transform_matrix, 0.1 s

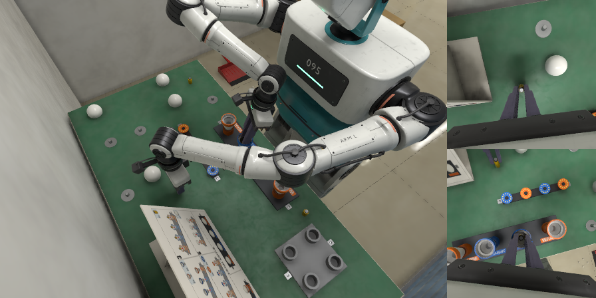R 282 -67 87, 18 -8 -98, -39 -92 0, 18. L 554 -49 38, 0 0 -100, 0 -100 0, 15. Base. Camera 639 329 848, -30 -44 -85, -84 54 1
right matrix: 0.904 -0.388 0.179 0.282 -0.380 -0.922 -0.076 -0.067 0.194 0.001 -0.981 0.087; gripper: 0.018
left matrix: 1.000 0.000 0.002 0.554 0.000 -1.000 0.001 -0.049 0.002 -0.001 -1.000 0.038; gripper: 0.015
base: 0.000 0.000 0.000

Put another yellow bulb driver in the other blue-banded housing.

right matrix: 0.904 -0.388 0.179 0.282 -0.380 -0.922 -0.076 -0.067 0.195 0.000 -0.981 0.087; gripper: 0.014
left matrix: 1.000 -0.003 -0.001 0.554 -0.003 -1.000 0.001 -0.049 -0.001 -0.001 -1.000 0.056; gripper: 0.000
